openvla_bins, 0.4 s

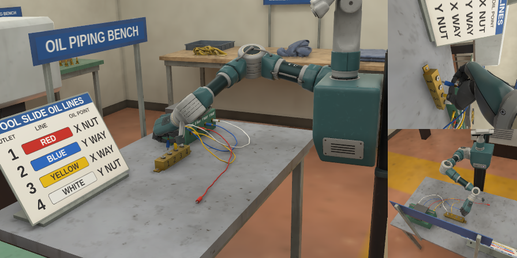R -89 46 1575, 13 54 83, -98 -7 20, 1, tips 18 35 106, 19 57 108, 6 44 66, -10 43 58, -22 41 52. Base. Camera 619, -5 -95 -31

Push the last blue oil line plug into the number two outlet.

126 123 167 189 112 111 0 128 128 128 128 128 128 128 128 128 128 127 129 129 128 129 128 128 128
